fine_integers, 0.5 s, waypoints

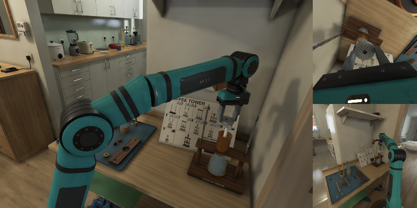R 383 -639 328, 0 1 -100, -18 98 0, 56. Base. Camera -217 -338 676, 90 -1 -44, 1 -100 4
38338,-63947,32779,-2789,31275,79,5596,0,0,0

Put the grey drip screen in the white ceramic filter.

38712,-65273,30831,-2814,31289,-13,4654,-4,13,0
